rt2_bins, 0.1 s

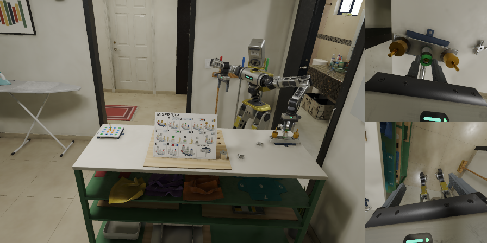R 405 8 263, 0 0 -100, 0 -100 0, 110. L 236 624 118, 0 0 -100, 90 -44 0, 29. Base. Camera 1653 1674 927, -41 -80 -44, -90 44 3

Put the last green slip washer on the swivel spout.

0 128 128 128 128 128 128 0 128 129 126 128 128 128 199 128 128 128
